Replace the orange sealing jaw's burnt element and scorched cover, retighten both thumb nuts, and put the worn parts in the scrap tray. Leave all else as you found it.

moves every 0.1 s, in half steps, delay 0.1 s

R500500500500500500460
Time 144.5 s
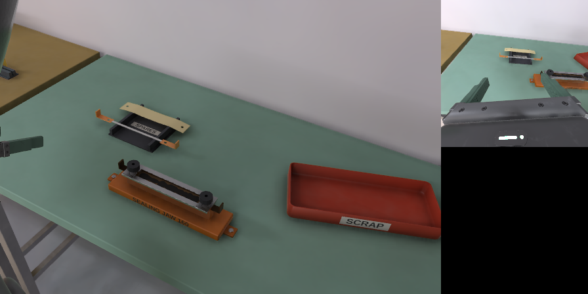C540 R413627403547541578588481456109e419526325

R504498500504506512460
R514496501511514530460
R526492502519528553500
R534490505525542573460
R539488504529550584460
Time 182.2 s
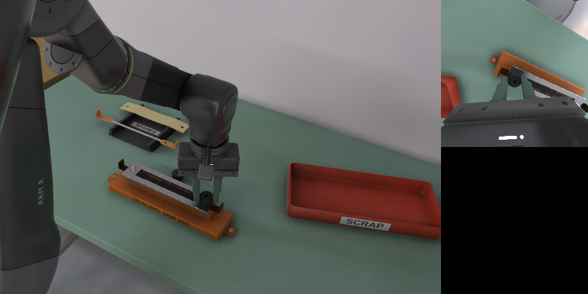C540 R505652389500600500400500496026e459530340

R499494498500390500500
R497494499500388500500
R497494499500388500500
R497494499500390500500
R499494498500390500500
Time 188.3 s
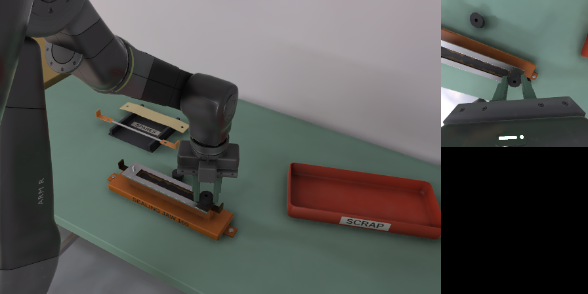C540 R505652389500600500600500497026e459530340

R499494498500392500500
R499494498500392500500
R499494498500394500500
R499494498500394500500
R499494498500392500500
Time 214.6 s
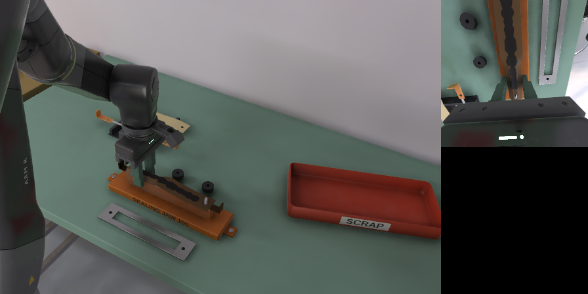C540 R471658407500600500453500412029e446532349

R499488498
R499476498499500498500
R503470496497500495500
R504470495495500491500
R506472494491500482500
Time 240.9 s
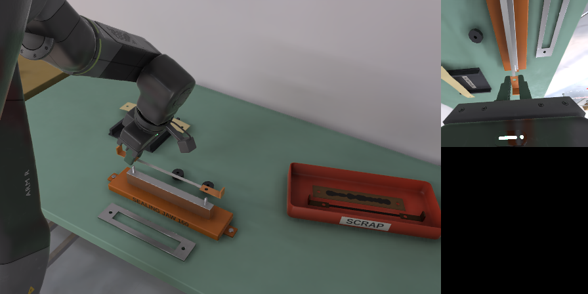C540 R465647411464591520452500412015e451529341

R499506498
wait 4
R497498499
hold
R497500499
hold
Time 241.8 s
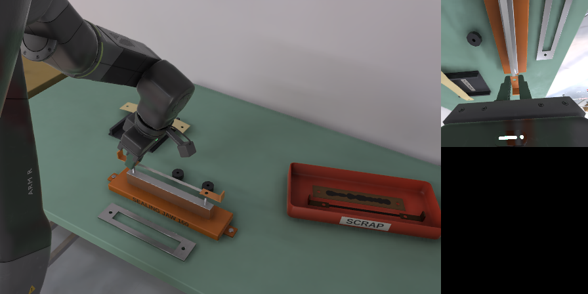C540 R465649411464591520452500412015e452529342

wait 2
R499504498
R499510498
R499514498
R499514498
R499516498
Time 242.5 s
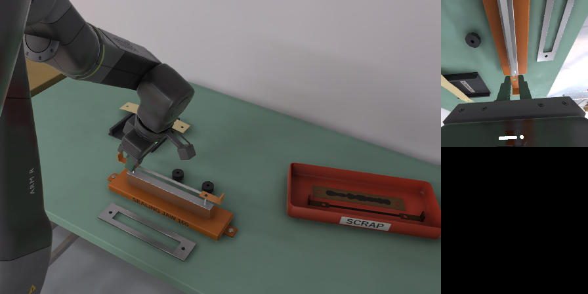C540 R464651411464591520452500412015e452530344

R499516498501500502500
R499522498
R499520498501500502500
R497514499
hold
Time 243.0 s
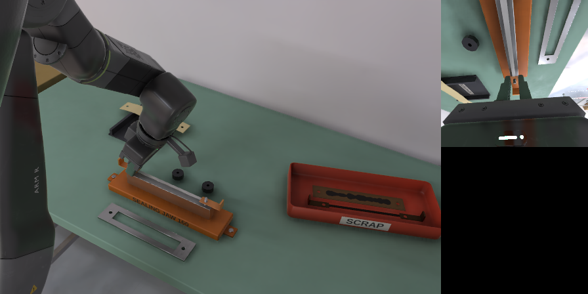C540 R465655411462590521452500412015e454531346

hold
R499504498500500500510
R499502498500500500509
R499500498
R497498499
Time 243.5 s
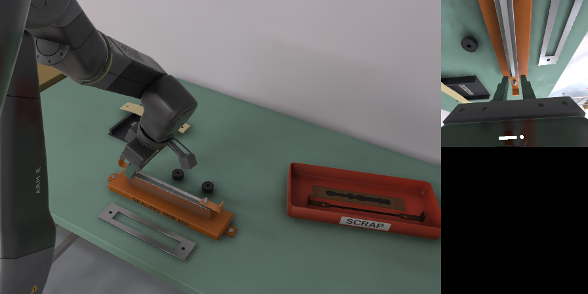C540 R465655411462590521452500412024e454531347

R497492499499500498500
R497488499
R496486500
R496486500500498500500
hold
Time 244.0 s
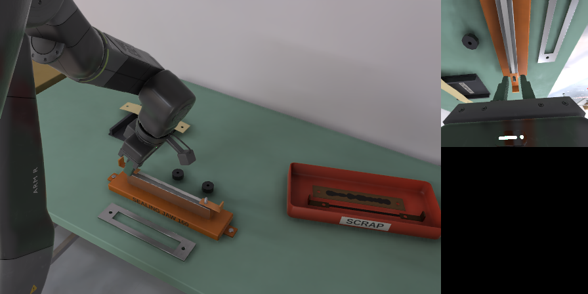C540 R464653411463591520452500412024e453531345

hold
R499498498500500500486
hold
hold
hold
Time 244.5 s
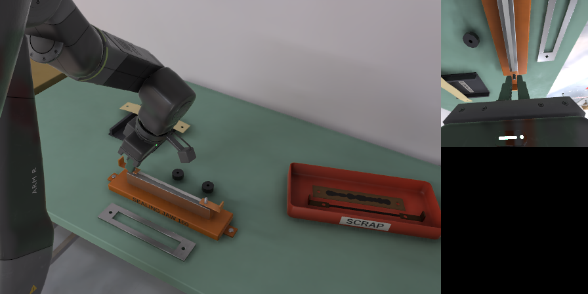C540 R464652411462591520453500412010e453530345

R497500499
R497504499
R499510498
R499512498
R499514498
R499520498
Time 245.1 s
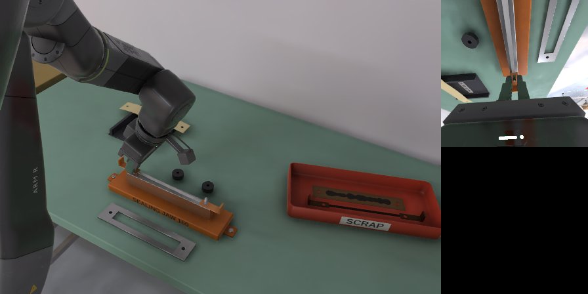C540 R464653411462590520453500412010e453531346

R499520498
R499514498
hold
hold
R499492498
R499474498
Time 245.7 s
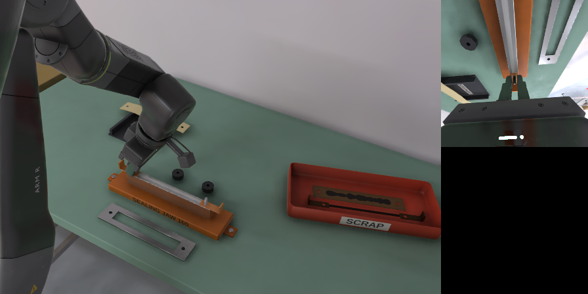C540 R464655411462590520453500412010e454531347

R498448505
R500436513499500498535
R502448538
R505470565
R508488588
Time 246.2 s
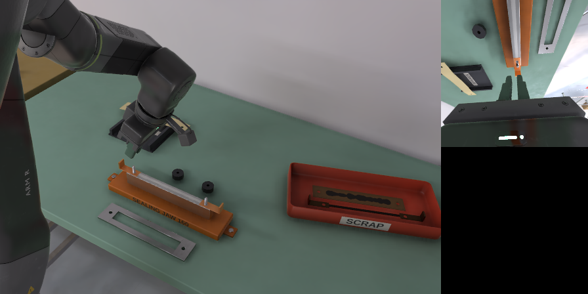C540 R464643415463591520453500412010e451529342

R510496601
R511500605
R512500604
R512498604
R511500605
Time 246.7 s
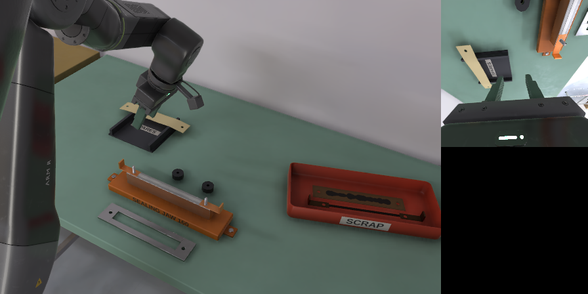C540 R467642442463591519453499412045e454538360

R510508604
R510520596
R508542575
R505560552
R502558529
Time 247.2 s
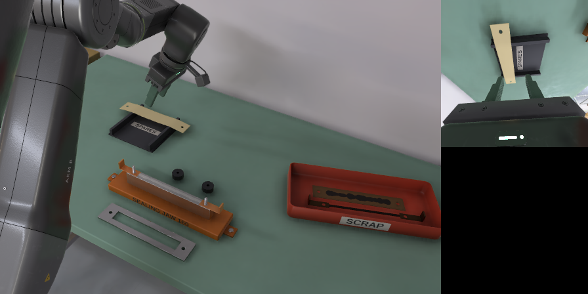C540 R470647469463591519453499412045e457554380

R500544509
R500522500
hold
hold
hold
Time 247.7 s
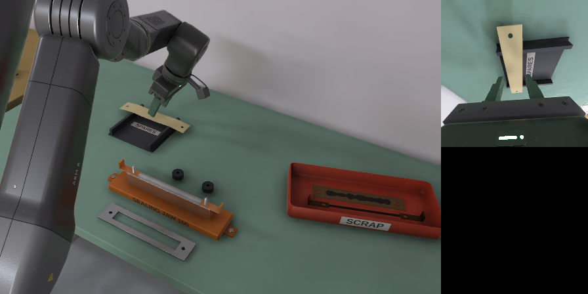C540 R470657473463591519453500412045e459560386

hold
hold
R500498496
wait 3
R496508500
R490518503
R487528505
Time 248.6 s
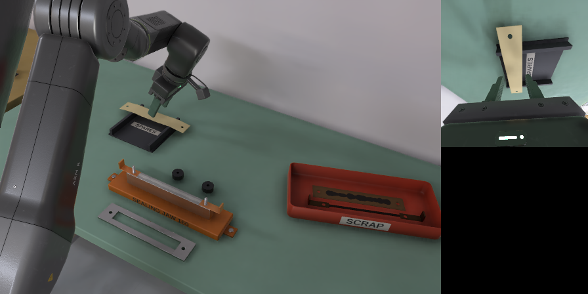C540 R470658473463591520453500412045e459560386

R484532504
R486532503
R490524503
R494510501
R497502499
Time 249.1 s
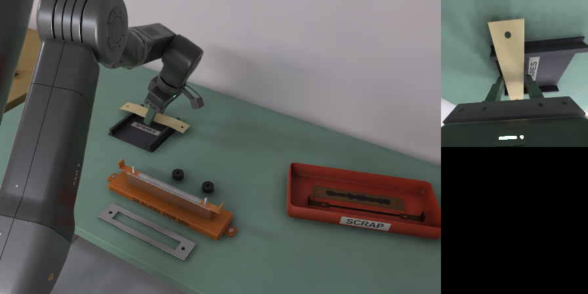C540 R467666474463591519453500412045e457564389

hold
R499498498500500500497
R499498498500500500496
hold
R501498497503500501497
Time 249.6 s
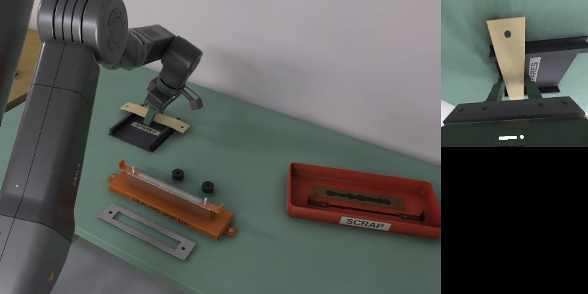C540 R466667475463591519453500412041e457564390

hold
R499496498500500500497
hold
R499498498500500500497
hold
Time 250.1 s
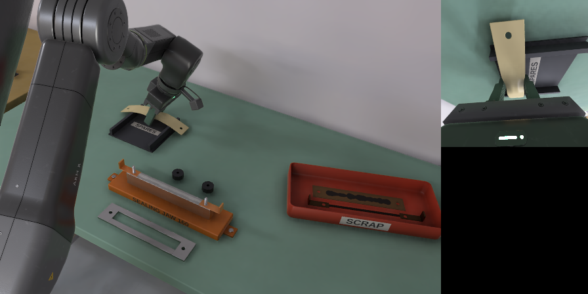C540 R466666475463591520453500412032e457564389

hold
hold
hold
R499492498
R499486498
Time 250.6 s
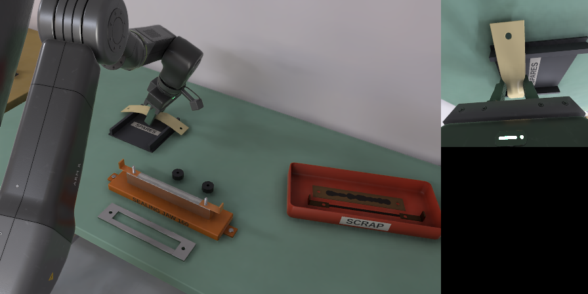C540 R466666475463591520453500412032e458564389

R499474498
R498464496
R500454496
R500448496
R502440490
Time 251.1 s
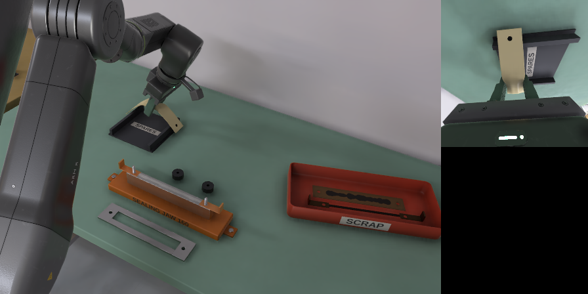C540 R466659475463591520453500412032e457561387

R502432483
R507428462
R512430442
R518446418
R521468403
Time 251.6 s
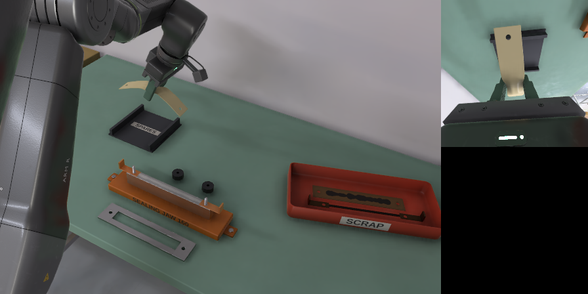C540 R469640465463591520453500412032e456550376

R521484394
R522494391
R522498393
R522498393
R522498393
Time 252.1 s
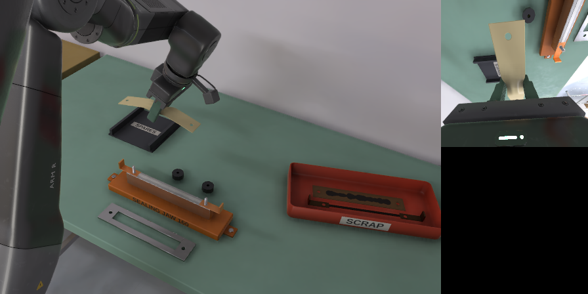C540 R475637437462590520453500412032e457537357

R521498394
R519500399
R518500409
R516500424
R513500434
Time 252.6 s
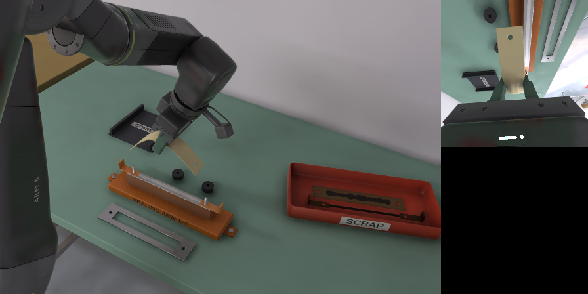C540 R481637412462590521453500412032e457529340

R510508450
R507516467
R502516483
R499512494
R499506498
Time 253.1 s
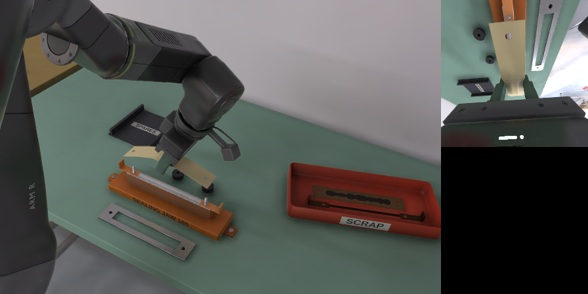C540 R484641400462590520453500412032e457528335

hold
hold
hold
hold
R497500499
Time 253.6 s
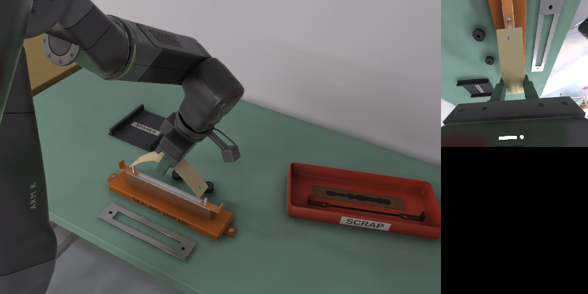C540 R484641400462591520453500412032e457528336

hold
R497500499
hold
hold
R498502501
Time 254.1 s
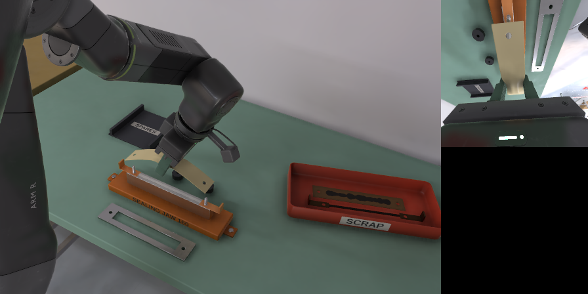C540 R483641400462591520453500412032e457528336

R498506501
R497510499
R499516498
R499522498
R499524498
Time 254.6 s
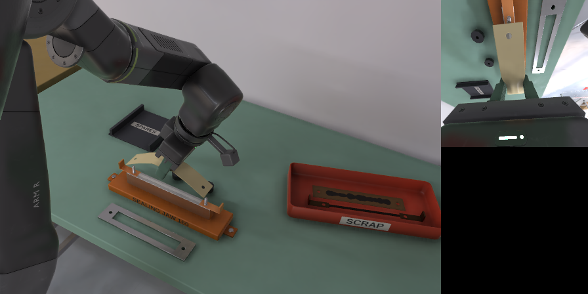C540 R484644401463591520453500412032e458529337

R497524499
R497522499
R499524498
R499524498
R499524498
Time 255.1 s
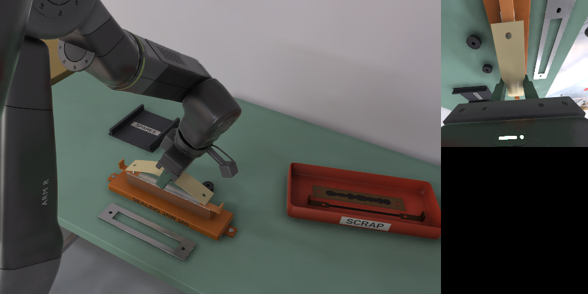C540 R483651401462591520453500412032e461530341

R497522499
R499522498
R499518498
R499512498
R497508499500500500514
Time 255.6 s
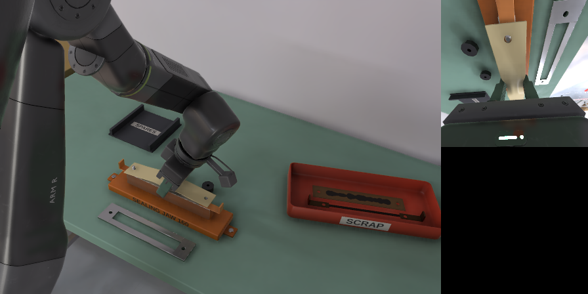C540 R483657401462591520453500412032e463532345

hold
hold
hold
hold
hold
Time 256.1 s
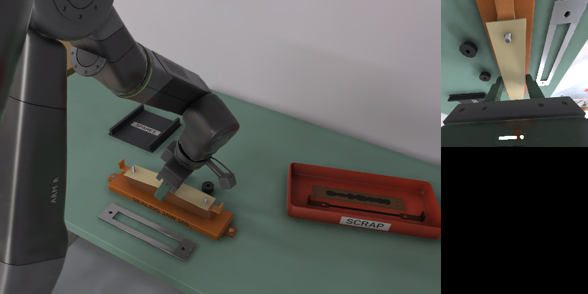C540 R483658401462591520453500412046e463533346

hold
hold
R499484498
R499466498
R498450496
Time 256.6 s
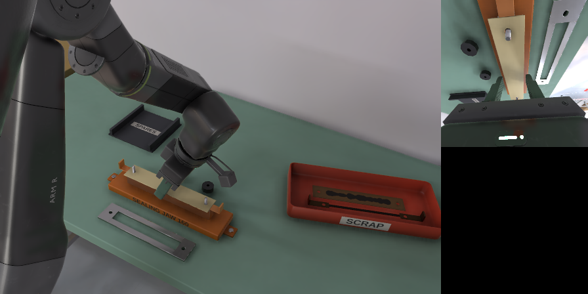C540 R483656401462590520453500412046e463532345

R497444490500500500511
R492452472
R485468451
R480494429
R477520417
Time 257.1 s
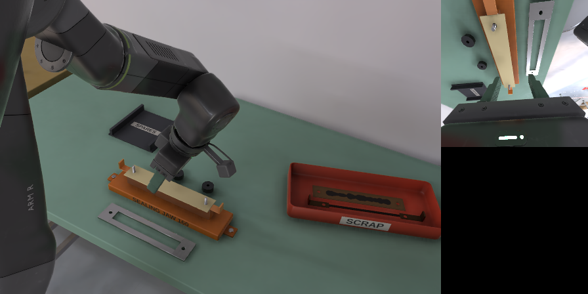C540 R481645393463590520453500412057e457527334

R480550429
R485568451
R493564474
R497544490
R498522496
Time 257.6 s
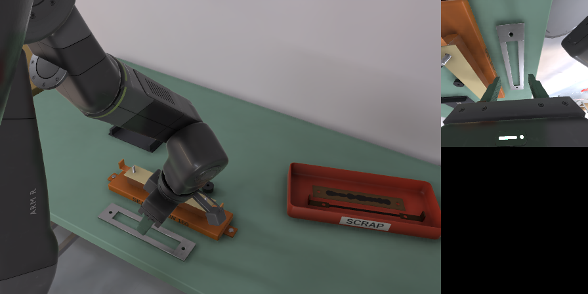C540 R478659379462590520453500412057e459528333

hold
hold
hold
R495508503
R490516503
R485522506
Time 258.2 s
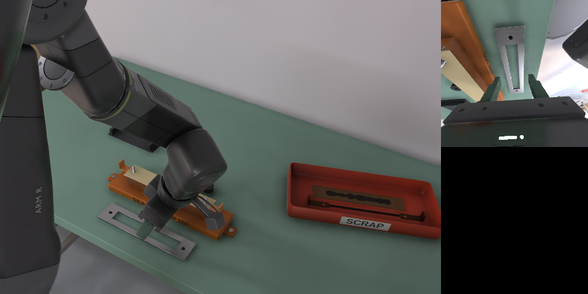C540 R478661379462590520453500412057e461529336

R483526507
R485524506
R488518504
hold
R497502499
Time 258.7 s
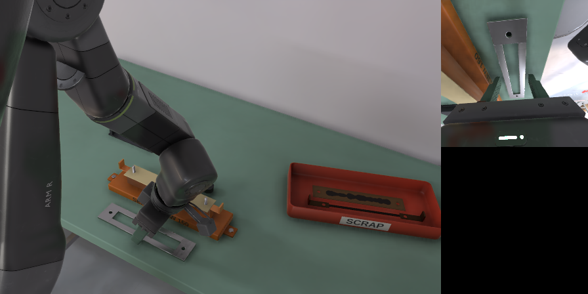C540 R474667381462590520453500412057e463531342

hold
R497500499499500498460
R497500499499500498460
R500500500502500499460
R500498500502500499460
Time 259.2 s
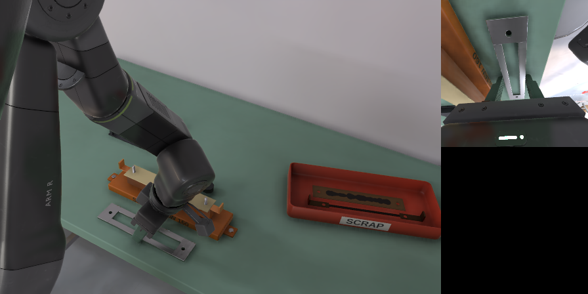C540 R474668381463591520453500412045e462531342

R499500498500500500490
R497500499500500500490
R499500498500500500490
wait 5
R498484501
R498466501
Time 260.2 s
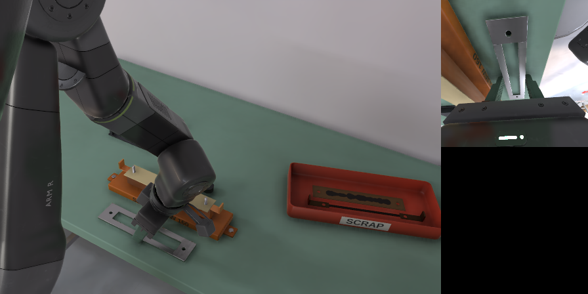C540 R474668381463591520453500412045e463531342

R498440501
R503418505
R510412519
R520422537
R530444557
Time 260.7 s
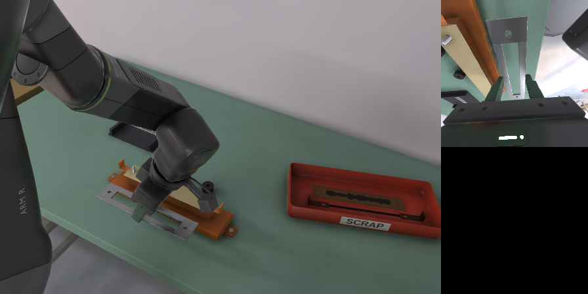C540 R475651383463591520453500412045e454526329

R534464568
R532490565
R525510548
R515522528
R506524511
